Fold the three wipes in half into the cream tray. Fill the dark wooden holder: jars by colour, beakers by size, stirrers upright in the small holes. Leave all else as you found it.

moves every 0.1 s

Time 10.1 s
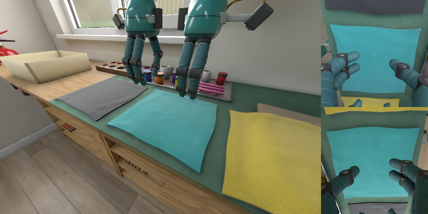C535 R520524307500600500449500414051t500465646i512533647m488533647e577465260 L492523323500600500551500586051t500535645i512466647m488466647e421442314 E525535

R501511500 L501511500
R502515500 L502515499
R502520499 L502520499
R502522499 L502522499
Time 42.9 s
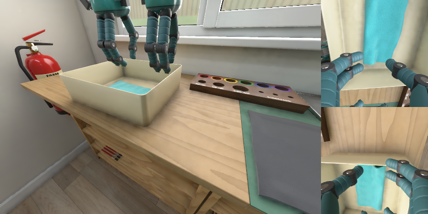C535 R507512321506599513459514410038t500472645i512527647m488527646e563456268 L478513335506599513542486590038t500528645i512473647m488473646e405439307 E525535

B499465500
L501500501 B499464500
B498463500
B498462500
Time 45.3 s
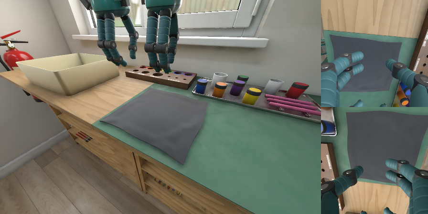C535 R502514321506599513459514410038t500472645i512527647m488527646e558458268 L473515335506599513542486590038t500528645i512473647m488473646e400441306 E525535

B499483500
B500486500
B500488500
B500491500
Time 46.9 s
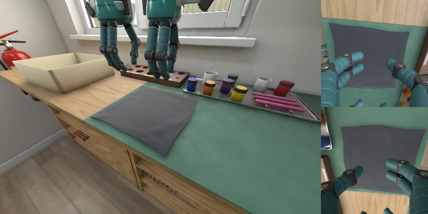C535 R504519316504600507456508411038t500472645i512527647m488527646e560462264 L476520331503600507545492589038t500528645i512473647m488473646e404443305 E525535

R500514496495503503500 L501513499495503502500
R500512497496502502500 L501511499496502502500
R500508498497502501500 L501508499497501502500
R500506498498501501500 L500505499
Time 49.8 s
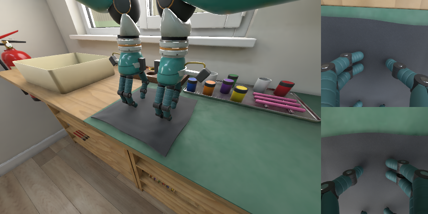C535 R503547312500600500451500413038t500472645i512527647m488527646e557479262 L474547329500600500548500588038t500528645i512473647m488473646e410456311 E525535

R500503500 L500504500
R500504500 L500503500
R500504500 L500503500
hold
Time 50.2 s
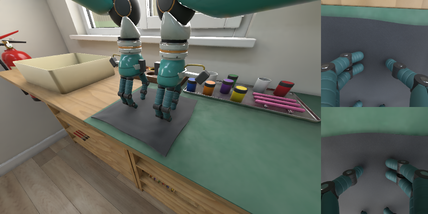C535 R503548312500600500451500413038t500472645i512527646m488527646e557479262 L475548329500600500548500588038t500528645i512473647m488473646e410457311 E525535

L500503500
R500503501
Rm500500501
Lm500500501
Rt500504500i500496500m500496500 Lt500495500i500505500m500504500
Rm500495500
Rt500504500 L500502500m500505500
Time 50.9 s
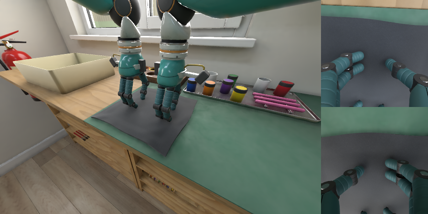C535 R503548312500600500451500413035t500474645i512526646m488526647e557479262 L474548329500600500548500588037t500528646i512474647m488474647e410457311 E525535

R500502501t500505500i500496500m500495500 Lt500500499i500506500
Rt500505500i500496500m500495500 Lt500501500m500505500
Rt500505500i500500501m500499500 Li500506500m500506500
Rt500505500 L501502501i500507499
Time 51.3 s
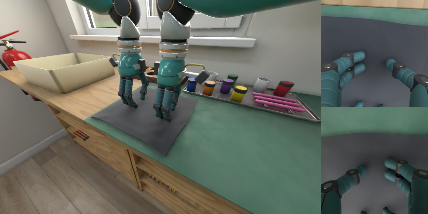C535 R503547312500600500451500413031t500477646i512525647m488525647e557479262 L474548328500600500548500588035t500528646i512476647m488476647e410457311 E525535

R501502502500500500500t500506500i500501500 Lm500506500
Rt500506500 Li500507499m500507499
R500503501t500506500m500499500 Li500506499m500502499
Rt500506500 L501502502i500506500
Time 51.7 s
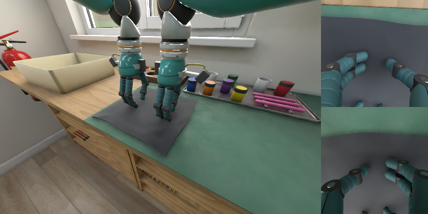C535 R503547313500600500451499413028t500481646i512527647m488526647e557479262 L474548328500600500548500588033t500528646i512481647m488477647e410457311 E525535

Rt500503499 Li500506500m500502499
Rt500515494i500489497m500489497 Li500506500m500502500
Rt500526486i500478493m500479493 Li500504499m500501500
Rt500532481i500472490m500473490 Lt500487496i500512495m500510497
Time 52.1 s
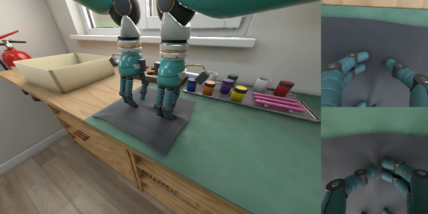C535 R503548312500600500451500413001t500498639i512516643m488515644e557480262 L474548328500600500548500588032t500528646i512482648m488477647e410457311 E525535

Rt500523486i500477492m500478492 Lt500474490i500521491m500520493
R500502501t500518489m500481493 Lt500466484i500527487m500527489
R500502500t500518489 L500502500t500474487i500521490m500522491
Rt500519489i500483493m500481492 Lt500481491i500518492m500515494
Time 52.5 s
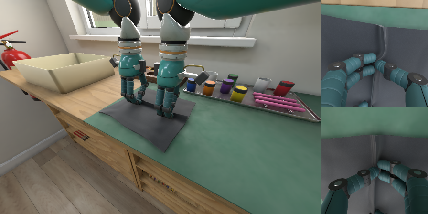C535 R503548312500600500451500413000t500499640i512513643m488514644e556480262 L475549328500600500548500588000t500509640i512495643m488494642e410457311 E525535

R501503500 L500502500
Rt500519488m500480492 L500503500t500481490i500519491m500514494
R500504500t500519487i500482492 L500504500t500480489i500520490m500515493
Rt500520487m500479491 L500504500
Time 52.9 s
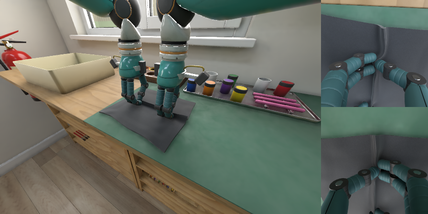C535 R503548313500600500451500413000t500499640i512513644m488514644e556480262 L475549329500600500548500588000t500509641i512495643m488494643e410457311 E525535

Lt500479489i500520490
hold
hold
Lt500479488i500521490m500516492
R500503500 L500503500
hold
L500502500i500521489
hold
Lt500478487m500516492
Li500522489
hold
hold
L500503501
Lm500516492
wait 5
R500502500 L500501501
R500500500 L500499501
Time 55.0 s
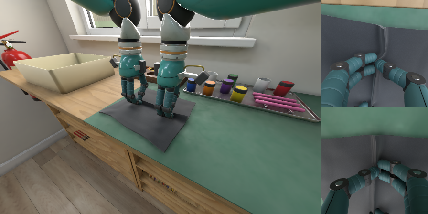C535 R503548313500600500451500413000t500499640i512513644m488514645e556480262 L475549329500600500548500588000t500510642i512496644m488495643e410457311 E525535

R500496500 L500496500t500477487
R500492500i500481492 L500492500m500517491
R500489500 L500489500i500522488
R500488499 L500488500
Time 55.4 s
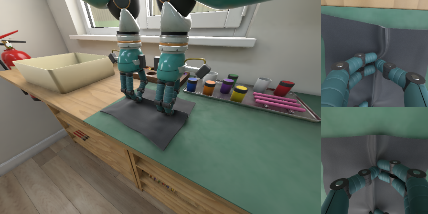C535 R507545313500600500451500413000t500499640i512513644m488514645e561479263 L480546329500600500549500587000t500509642i512496645m488495643e414456311 E525535

R501487499m500479490 L499487500
R501485500 L499485501
R500481501500499500500 L500481501500501500500
R500478500 L500477500
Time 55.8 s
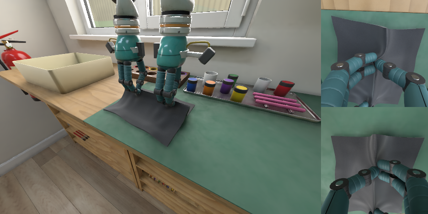C535 R508537313500600500451500413000t500499640i512513644m488514645e562475263 L480538329500600500549500587000t500509642i512496645m488495643e413453310 E525535

R500474500 L499474500
R500471501 L499472501
R500470501 L500470502
R501471501 L500470501
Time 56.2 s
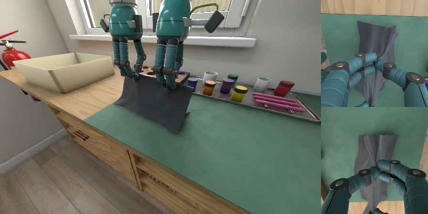C535 R503523313500600500452500412000t500499640i512513644m488514645e558468263 L475524329500600500549500587000t500509642i512496645m488495644e406447308 E525535

R501471501 L500470501
R501470502e497480501 L500471502e500486496
R501471505 L500471504499499500500
R502472507500499499500 L501471506500498500500
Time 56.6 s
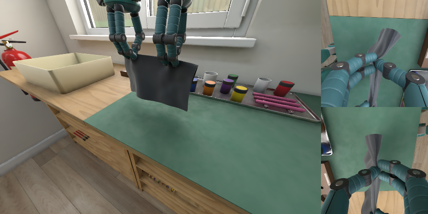C535 R503510315500600500452500412000t500499640i512513644m488514645e557460263 L475511330501600500548500588000t500509642i512496645m488495644e405441306 E525535

R503473509500498499500 L502472507500498501500
R504472511500497500500 L502472509500497501500
R504472512500497500500 L503473509500497500500
R504473512500497500500 L503473509500497500500
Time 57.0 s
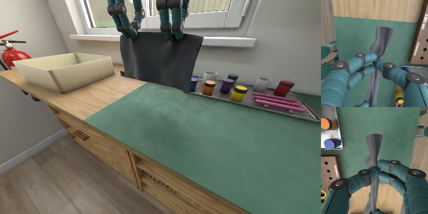C535 R509499320500600500455500411000t500499640i512513644m488514645e557454264 L481499335500600500545500589000t500509642i512496645m488495644e412438306 E525535

R504475510 L502475508
R503480509500498500500 L502480507500498500500
R503486507 L501486504500498500500
R502491504 L501491503
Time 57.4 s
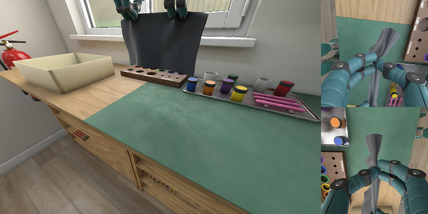C535 R506490323500600500458500409000t500499640i512513644m488514645e548448263 L477490336500600500542500591000t500509642i512496645m488495644e409435305 E525535

R501496502
R500499501500499499500 L500499501
R500500500
R500500500500500500500
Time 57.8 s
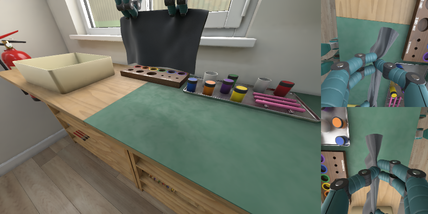C535 R506489323500600500459500409000t500499640i512513644m488514645e547447263 L477490337500600500542500591000t500509642i512496645m488495644e409434305 E525535

hold
L500500500
hold
hold
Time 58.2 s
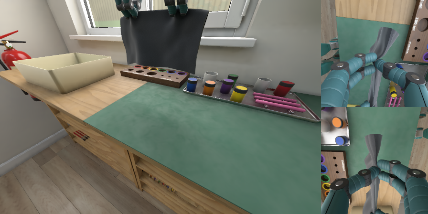C535 R506489323500600500459500409000t500499640i512513644m488514645e547447263 L477490337500600500542500591000t500509642i512496645m488495644e409434305 E525535

hold
hold
hold
hold
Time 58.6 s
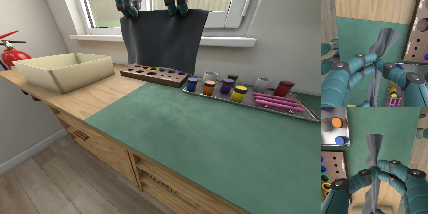C535 R506489323500600500459500409000t500499640i512513644m488514645e547447263 L477490337500600500542500591000t500509642i512496645m488495644e409434305 E525535

hold
hold
hold
hold
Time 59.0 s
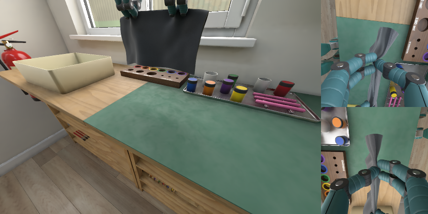C535 R506489323500600500459500409000t500499640i512513644m488514645e547447263 L477490337500600500542500591000t500509642i512496645m488495644e409434305 E525535

hold
hold
hold
hold
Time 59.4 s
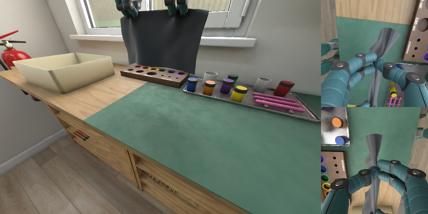C535 R506489323500600500459500409000t500499640i512513644m488514645e547447263 L477490337500600500542500591000t500509642i512496645m488495644e409434305 E525535

hold
hold
hold
hold
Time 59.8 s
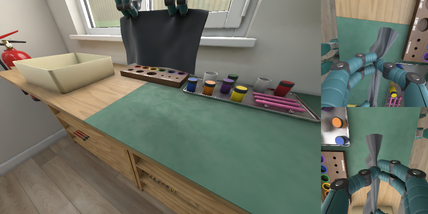C535 R506489323500600500459500409000t500499640i512513644m488514645e547447263 L477490337500600500542500591000t500509642i512496645m488495644e409434305 E525535

hold
hold
hold
hold
hold
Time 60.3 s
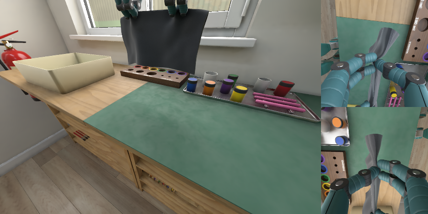C535 R506489323500600500459500409000t500499640i512513644m488514645e547447263 L477490337500600500542500591000t500509642i512496645m488495644e409434305 E525535

hold
hold
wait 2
B500502500
B500504500
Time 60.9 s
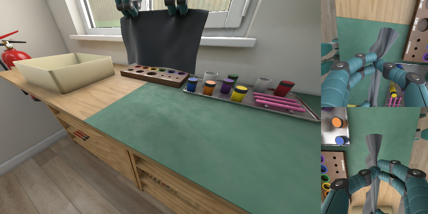C535 R506489323500600500459500409000t500499640i512513644m488514645e547447263 L477490337500600500542500591000t500509642i512496645m488495644e409434305 E525535

B500507500
B500510500
B501512500
B501515500
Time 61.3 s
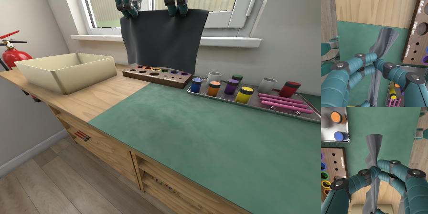C535 R509489324500600500458500409000t500499640i512513644m488514645e550448264 L480490338500600500543500590000t500509642i512496645m488495644e413435307 E525535

B501517500
B501519500
B501522500
B501524500
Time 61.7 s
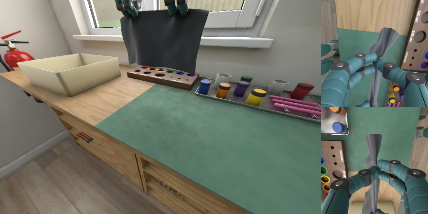C535 R509491325500600500459500409000t500499640i512513644m488514645e552449265 L480491338500600500541500591000t500509642i512496645m488495644e414436305 E525535

B501526500
B501528500
B501530500
B501531500
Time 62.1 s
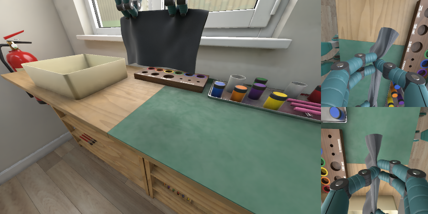C535 R511489325500600500459500409000t500499640i512513644m488514645e553448265 L481490339500600500542500591000t500509642i512496645m488495644e416435306 E525535

B501532500
B501534500
B501536500
B501537500
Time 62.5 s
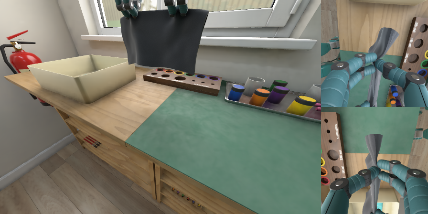C535 R511490325500600500458500409000t500499640i512513644m488514645e551448265 L482491339500600500543500590000t500509642i512496645m488495644e414435308 E525535

B502537500
B502538500
B501539500
B501540500
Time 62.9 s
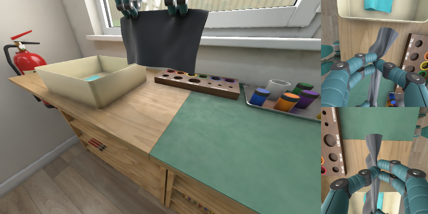C535 R511492325500600500458500409000t500499640i512513644m488514645e553450264 L481492339500600500542500591000t500509642i512496645m488495644e416437306 E525535

R499500499 B502540500
B502539500
B501539500
B501539500
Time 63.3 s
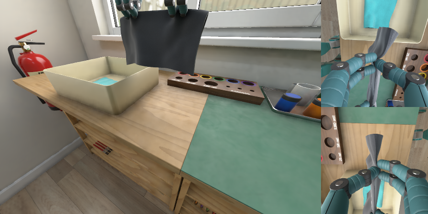C536 R508488321500600500458500409000t500499640i512513644m488514645e551446260 L479488335500600500542500591000t500509642i512496645m488495644e413433303 E525535

B501539501
B502538501
B502537500
B501537500
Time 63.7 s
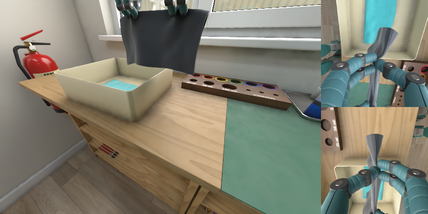C535 R508490325500600500458500409000t500499640i512513644m488514645e551448264 L479491339500600500542500591000t500509642i512496645m488495644e413435306 E525535

B501536500
B501534500
B501532500
B501531500
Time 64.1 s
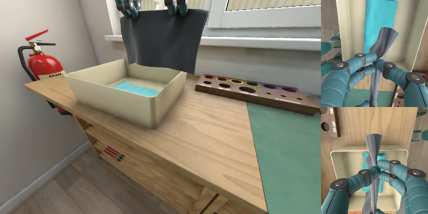C535 R509487324500600500458500409000t500499640i512513644m488514645e552445263 L480487338500600500543500590000t500509642i512496645m488495644e414431306 E525535

B502529500
B502527500
B501525500
B500523500
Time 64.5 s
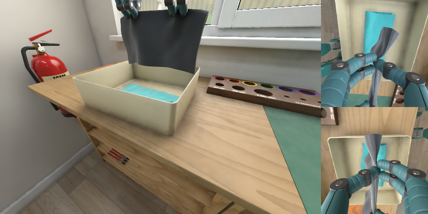C534 R512490329500600500457500409000t500499640i512513644m488514645e554448268 L483491343500600500543500590000t500509642i512496645m488495644e416435312 E525535

B500521500
B501519500
B501517500
B501514500
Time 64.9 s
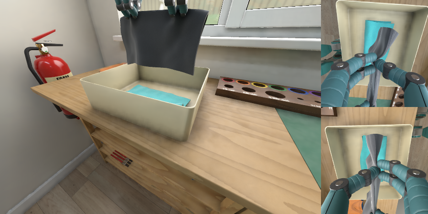C536 R509490326500600500458500409000t500499640i512513644m488514645e550448265 L479491340500600500542500591000t500509642i512496645m488495644e413435307 E525535

B501511500
B500509500
B500506500
B500504500
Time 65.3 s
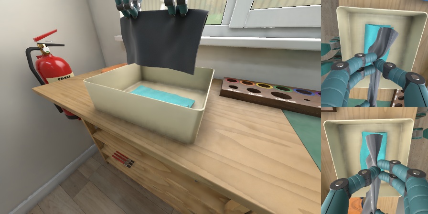C535 R511490325500600500459500409000t500499640i512513644m488514645e553448266 L482491339500600500542500591000t500509642i512496645m488495644e415435307 E525535

hold
hold
hold
hold
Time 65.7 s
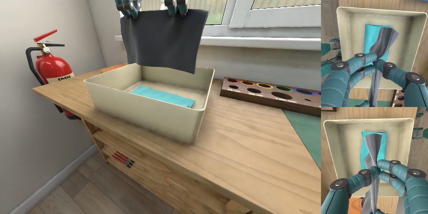C535 R511490325500600500459500409000t500499640i512513644m488514645e553448266 L482491339500600500542500591000t500509642i512496645m488495644e415435307 E525535

R501501502501500499500 L501501502501500499500
R502502504503500499500 L502502504503500499500
R503503508505500498500 L503503507505500498500
R505504511507500497500 L505504511507500497500
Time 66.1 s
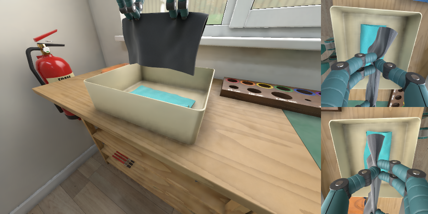C535 R513491328503600505459506409000t500499641i512513644m488514645e553449266 L483492342502600505542494591000t500510642i512496645m488495644e414436307 E525535

R506505514509500496500 L506505514508500496500
R508506516510500496500t500521486 L507506515510500495500
R508506516510500495500 L508507516511500495500t500476486
R508507516510500495500 L508508516510500495500
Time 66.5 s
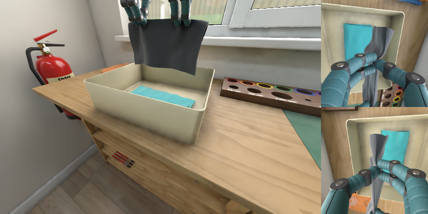C535 R516494335509598520459522411000t500500641i512513644m488514645e555449266 L487495349509598520541478588000t500510642i512496645m488495643e413437307 E525535

R507509515509500496500i500481491m500478490 L506509514509500495500
R506511513508500497500 L505510512508499496500
R504513510506500497500 L504514510506500497500
R503516507504500498500 L504517507504500498500i500523488
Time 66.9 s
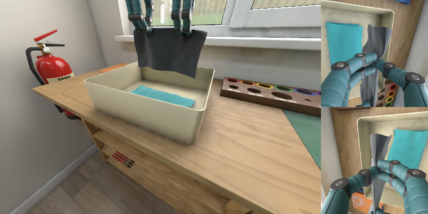C535 R518499341514594530461533414000t500500641i512513644m488514645e557452266 L489500354514594530539467586000t500509642i512496645m488495644e412440308 E525535

R501520504 L502520504
R501522502501500500500 L501522502
R501522502 L501522502m500517491
R501523502 L501522502
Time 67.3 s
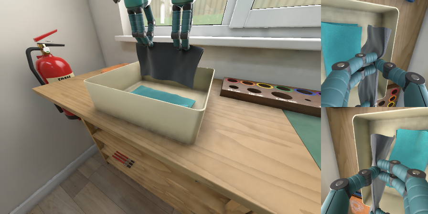C535 R519509342514594531461534415000t500500641i512513644m488513645e558457266 L490509355514594531539466585000t500510642i512496645m488495644e413444309 E525535

R501522501 L501522502e503506503
R501522501e501509500 L500522501i500523487e503505502
R500520500e501507500 L500520500
R499517499 L500517499
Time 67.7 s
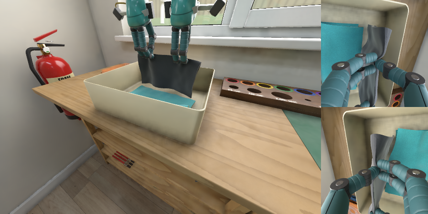C535 R519518342514594531461534415000t500500641i512513644m488513645e558461267 L490519356514594531539466585000t500510642i512496645m488495644e414446310 E525535

R498516497 L498516497
R498511495 L498511496
R498509493 L497510494
R497509493 L496509492
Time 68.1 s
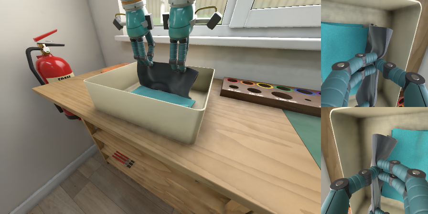C535 R518523340515594531461534415000t500500641i512513644m488513645e559464267 L489524353514594531539466585000t500510642i512496645m488495644e413449311 E525535

R496509492 L496508491
R496509491 L496508491
R496508490 L495509491
R495508490 L495509490
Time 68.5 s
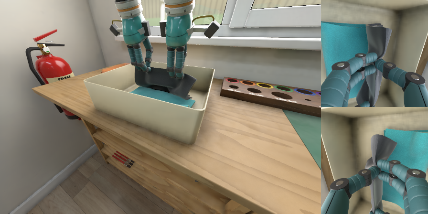C535 R516527336515594531461534415000t500500641i512513644m488513645e561466266 L487528349514594531539466585000t500510642i512496645m488495644e411450310 E525535

R495509489 L495508490
R495509489 L495508490
R495509489 L495509489
R495509489 L494510488
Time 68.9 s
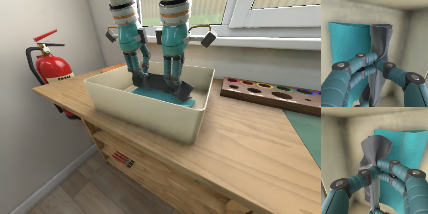C535 R514531331515594531461535415000t500500641i512513644m488513645e562468266 L485531344514594531539466585000t500510642i512496645m488495644e409451310 E525535

R495509488 L494510488
R495509488 L495509489
R495509488 L495509489
R495509489 L494509488
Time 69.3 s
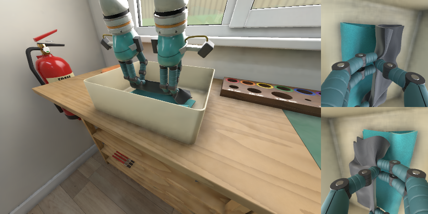C535 R512535326515594531461535415000t500500641i512513644m488513645e564471266 L482535339514594531539466585000t500510642i512496645m488495644e406453309 E525535

R495509489 L494509489e496500498
R495509488 L495508489
R495508489 L495507489
R495507490 L495507490
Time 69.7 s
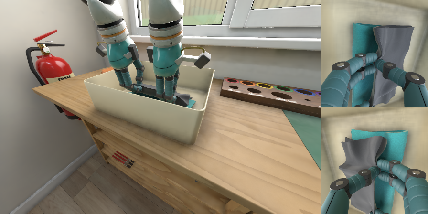C535 R509539321515594531461535415000t500500641i512513644m488513645e564473265 L480539334514594531539466585000t500510642i512496645m488495644e404453308 E525535

R496504491 L496505492
R497503492 L497503493
R498503495 L498502495
R499502497 L498502497
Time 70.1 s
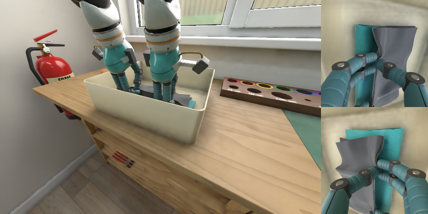C535 R508540318515594531461535415000t500500641i512513644m488513645e564474265 L479540332514594531539466585000t500510642i512496645m488495644e403454308 E525535

hold
R500500499
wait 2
Rt500520486m500479490 Li500522488
Rt500510493i500488495m500486494 Lt500485492i500512493m500508495
Rt500490502i500503500m500501500 Lt500503500i500492500m500491501
